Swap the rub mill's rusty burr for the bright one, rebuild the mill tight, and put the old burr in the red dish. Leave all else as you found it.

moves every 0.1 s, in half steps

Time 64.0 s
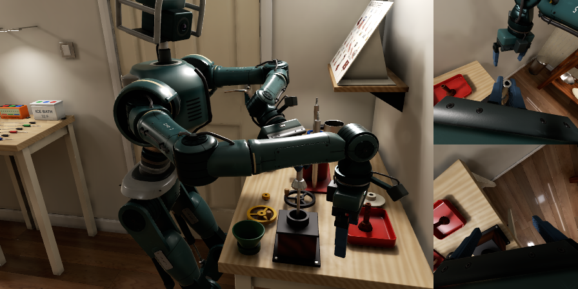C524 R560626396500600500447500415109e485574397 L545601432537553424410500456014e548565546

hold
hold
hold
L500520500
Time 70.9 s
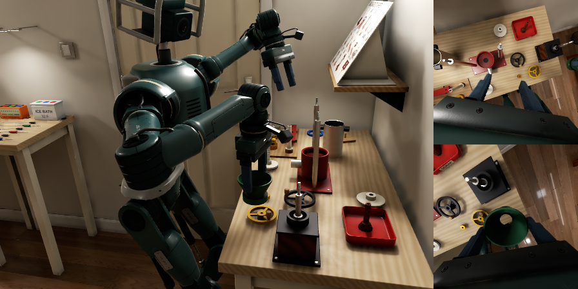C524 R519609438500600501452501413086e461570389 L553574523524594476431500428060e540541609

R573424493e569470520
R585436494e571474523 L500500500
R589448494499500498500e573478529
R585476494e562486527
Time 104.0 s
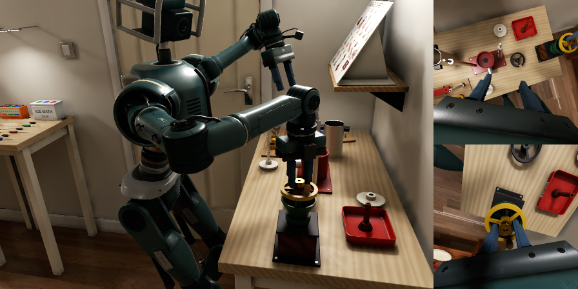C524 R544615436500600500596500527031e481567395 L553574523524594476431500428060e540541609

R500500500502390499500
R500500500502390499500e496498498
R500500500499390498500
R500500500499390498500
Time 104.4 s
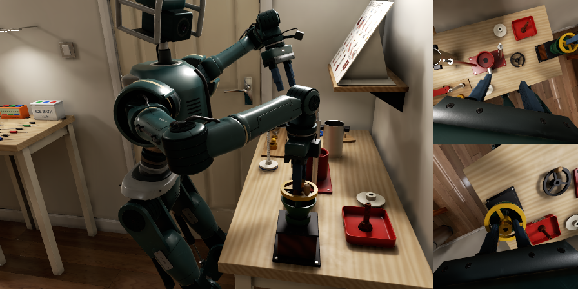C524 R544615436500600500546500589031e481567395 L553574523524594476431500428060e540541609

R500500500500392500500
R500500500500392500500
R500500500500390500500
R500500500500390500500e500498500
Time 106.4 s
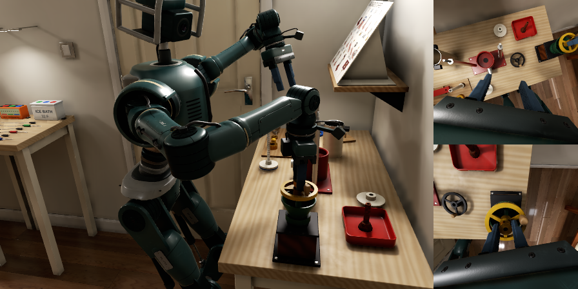C524 R544615436499600500500500400025e481570395 L553574522524594476431500428060e540541609

R501500502500612500500e500496500
R501500502500612500500
R501500502500612500500
R500500500500614500500e496496498
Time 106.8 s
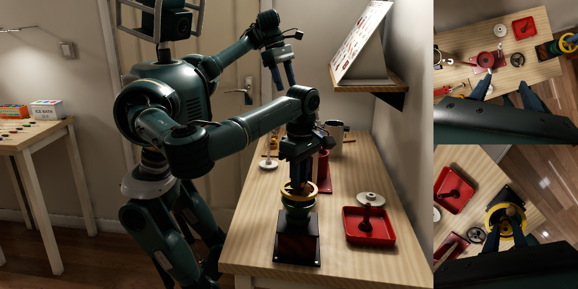C524 R544615436500600500419500441025e482569395 L553574522524594476431500428060e540541609

R500500500500614500500
R500500500501612502500
R501500502500612500500
R500500500500612500500
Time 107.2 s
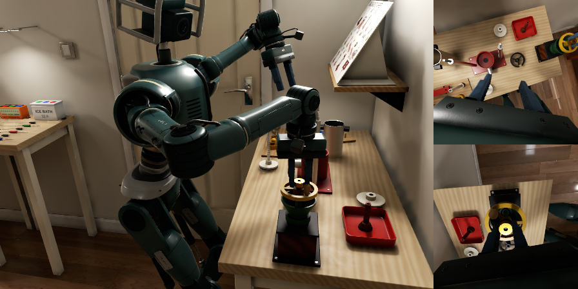C524 R544615436500600500402500521025e481569395 L553574523524594476431500428060e540541609

R500500500500612500500e501492502
R500500500501612502500
R500500500501614502500
R500500500501614502500
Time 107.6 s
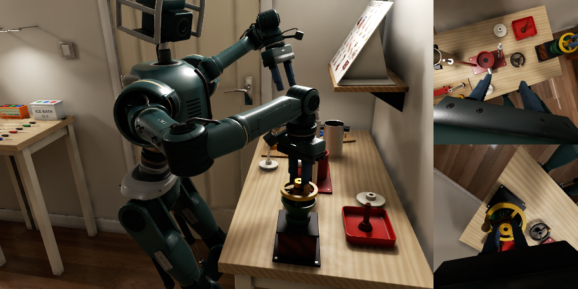C524 R544615436500600500441500581025e481568395 L553574523524594476431500428060e540541609

R500500500501612502500
R498500501501612502500
R498500501501612502500e501490502
R498500501501612502500
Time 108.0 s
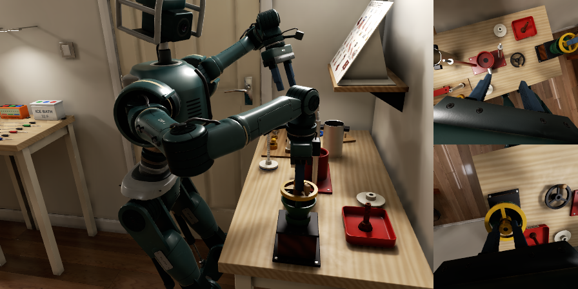C524 R544615435500600500521500598025e481567395 L553574522524594476431500428060e540541609

R500500503501614502500
R500500503501612502500
R500500503501612502500
R500500503501612502500
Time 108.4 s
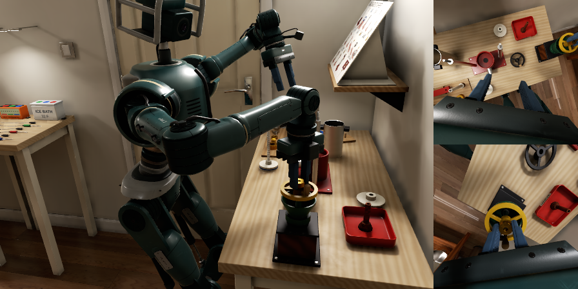C524 R544615435500600500591500541025e481567395 L553574522524594476431500428060e540541609

R500502503500612500500
R500502503500612500500e496494498
R500502503501606502500
R500500503501566502500
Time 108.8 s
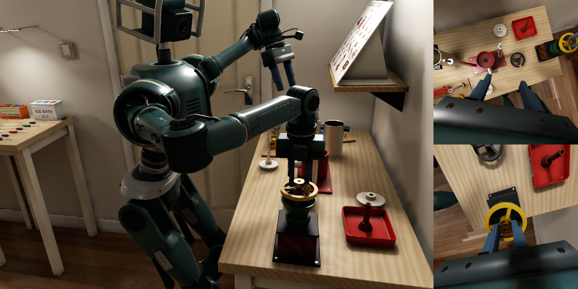C524 R544615435500600500595500470025e481566395 L553574522524594476431500428060e540541609

R500500503500524500500
hold
hold
R500500500503482500510
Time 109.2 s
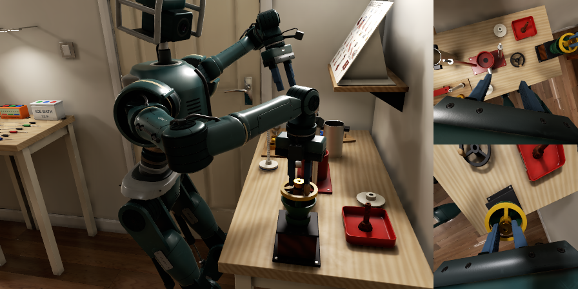C524 R544615435500600499587500451025e481566395 L553574522524594476431500428060e540541609

R500500500502462499506
R500500500500432500500
R500500500500404500500
R500502500500392500500
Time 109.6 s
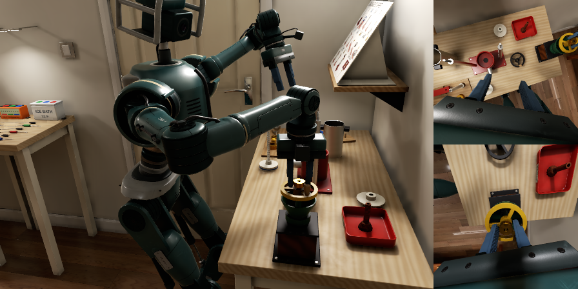C524 R544615436500600500600500497031e481567395 L553574523524594476431500428060e540541609

R500502500499392498500e500500500
R500500500499392498500
R500498500500390500500
R500500500500390500500
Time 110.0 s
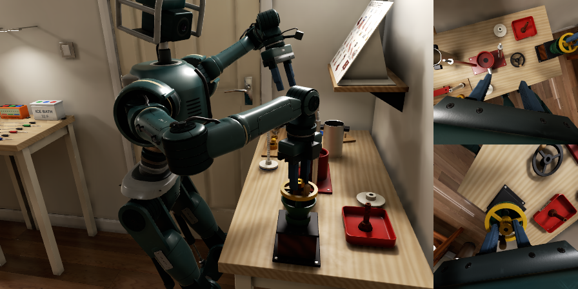C524 R544615436500600500571500571031e481568395 L553574523524594476431500428060e540541609

R500500500502390499500e496498498
R500500500500390500500
R500500500499390498500
R500500500499390498500
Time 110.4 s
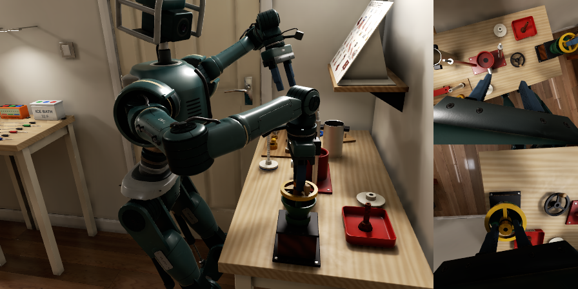C524 R544615436500600500497500600031e481568395 L553574523524594476431500428060e540541609

R499500498500392500500
R500500500500392500500
R500500500502390499500e501496502
R500500500500390500500
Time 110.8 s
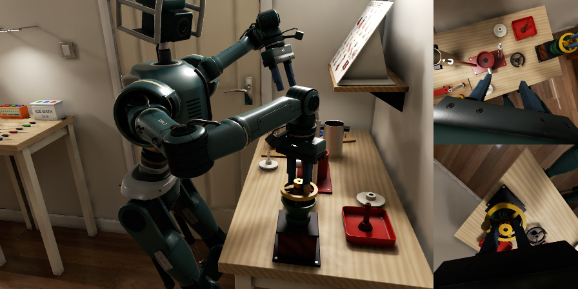C524 R544615436500600500425500566031e481568395 L553574523524594476431500428060e540541609

R500500500500392500500
R500500500500390500500
R500500500500390500500
R500500500500390500500
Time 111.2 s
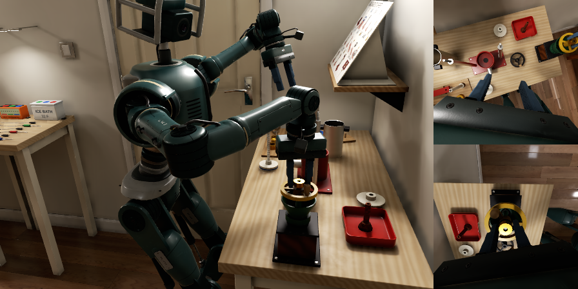C524 R544615435500600500400500491031e481569395 L553574523524594476431500428060e540541609

R500500500502390499500e496498498
R500500500502392499500
R500500500499392498500
R500500500499390498500
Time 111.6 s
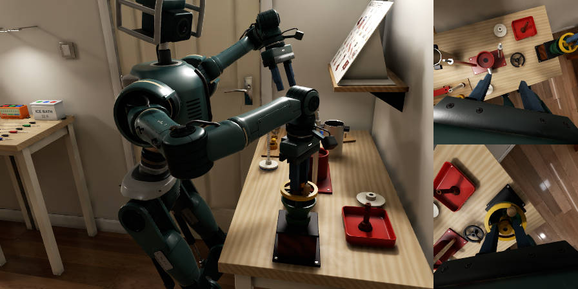C524 R544615435500600500438500422031e481569395 L553574523524594476431500428060e540541609

R500500500500390500500
R500500500500390500500e500498500
R500500500500406500469
R500500500500482500500
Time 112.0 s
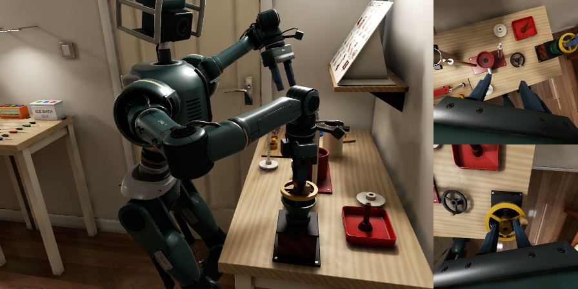C524 R544615436500600500511500401029e481569395 L553574523524594476431500428060e540541609

R500500500500566500500
R500500500500606500500
R500500500500612500500
R500500500501612502500e501492502
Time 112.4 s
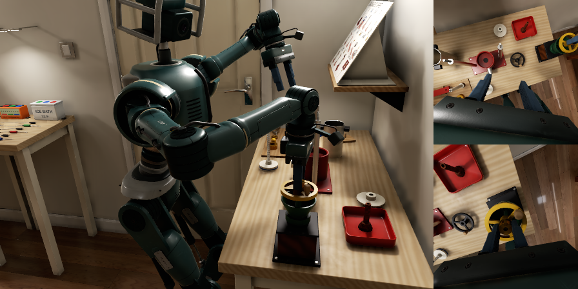C524 R544615436500600500450500413026e481570395 L553574523524594476431500428060e540541609

R500502500501614502500
R500502500501614502500
R500502500501612502500
R499502498501612502500
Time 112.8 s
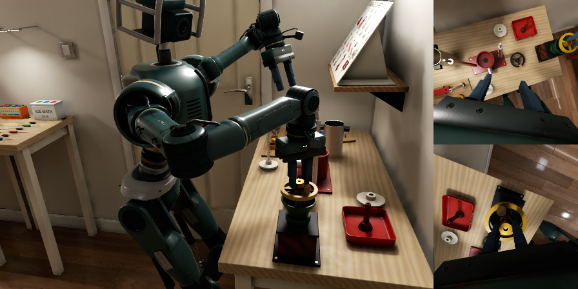C524 R544615436500600500402500479026e481569395 L553574523524594476431500428060e540541609

R499502498498612501500
R499502498500612503500e500494500
R499502498501612502500
R499502498501614502500
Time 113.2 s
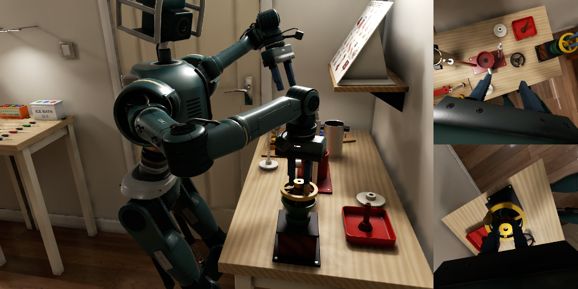C524 R544615436500600500413500550026e481568395 L553574523524594476431500428060e540541609

R499502498500614503500
R499502498501612502500
R499502498501612502500e501492502
R497502500501612502500
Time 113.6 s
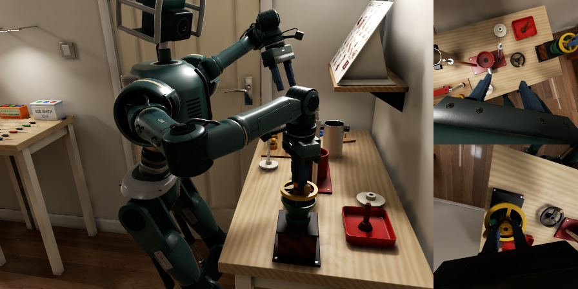C524 R544615436500600500489500599026e481568395 L553574523524594476431500428060e540541609

R497502500501612502500
R497502500501612502500
R498502501501614502500
R500502500501614502500
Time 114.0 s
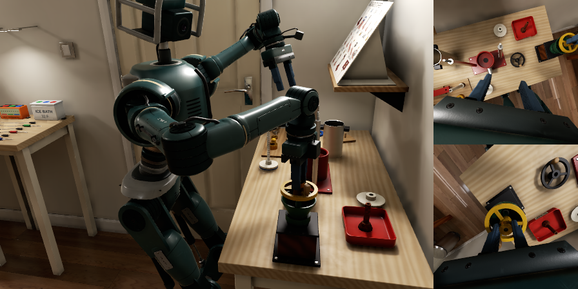C524 R544615436500600500566500575025e481568395 L553574523524594476431500428060e540541609

R502502499501614502500
R500500497500616500500e501494502
R499500498500616500500
R500500500500614500500
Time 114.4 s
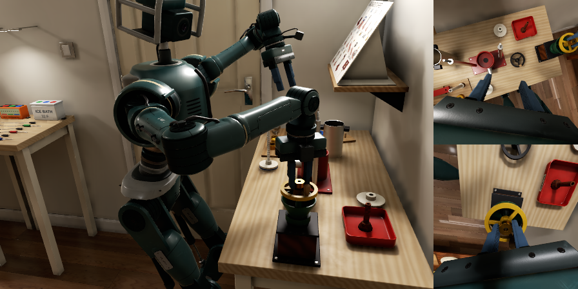C524 R544615435500600500600500502027e481567395 L553574523524594476431500428060e540541609

R500500500501608502500
R500500500501568502500
R500500500500528500500
hold
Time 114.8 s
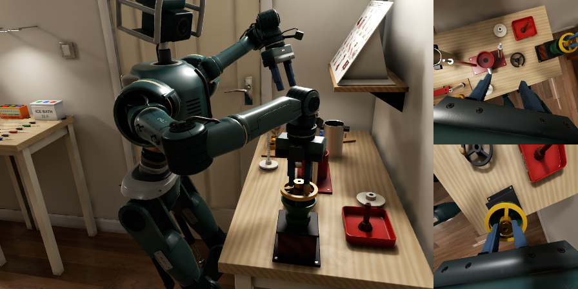C524 R544615435500600500588500453026e481567395 L553574523524594476431500428060e540541609

hold
R500500500500502500510
R500500500500502500507
hold
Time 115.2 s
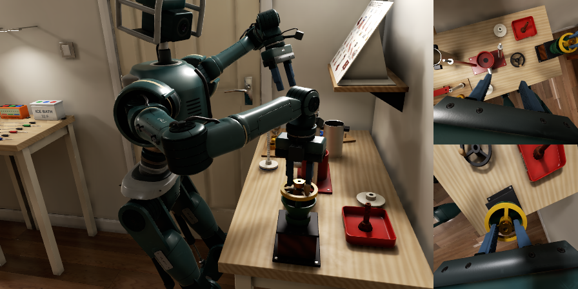C524 R544615435500600500588500452033e481567395 L553574523524594476431500428060e540541609

hold
R500496500
R500476500e502482503
R498448501500500500527
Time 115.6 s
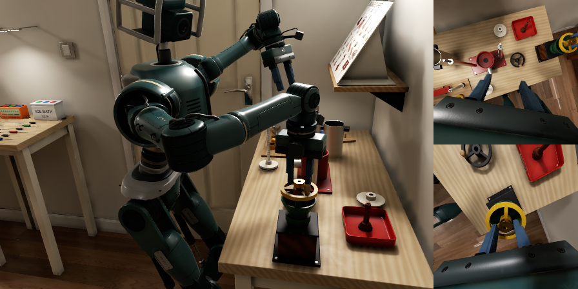C524 R544612435500600500588500452033e481566395 L553574522524594476431500428060e540541609

R492424499
R482412494
R463414488
R448426485e459462489
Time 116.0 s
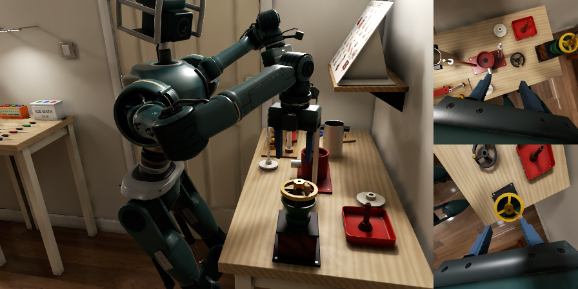C524 R538594434500600500588500452060e478560395 L553574523524594476431500428060e540541609

R450444486e454458490
R463462488e465468494
R481482495e483486498
R493494498
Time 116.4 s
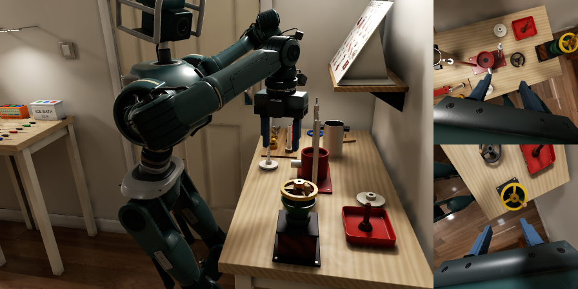C524 R531586432500600500588500452060e471553393 L553574523524594476431500428060e540541609

hold
hold
hold
hold
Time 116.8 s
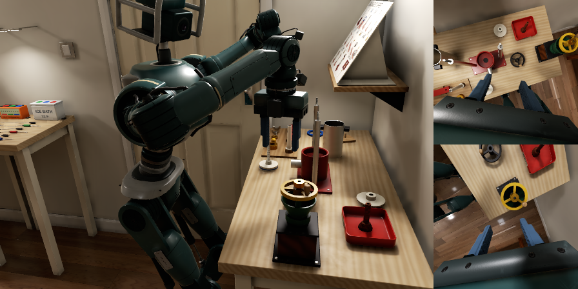C524 R531586432500600500588500452060e470553393 L553574523524594476431500428060e540541609

hold
hold
hold
hold
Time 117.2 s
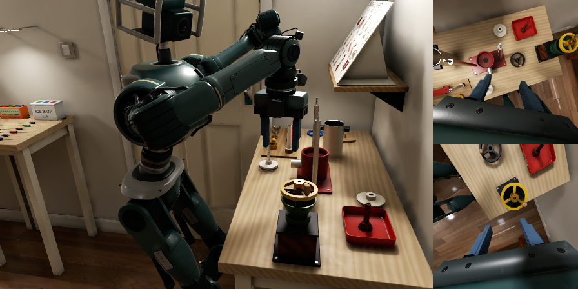C524 R531586432500600500588500452060e471553393 L553574523524594476431500428060e540541609

done
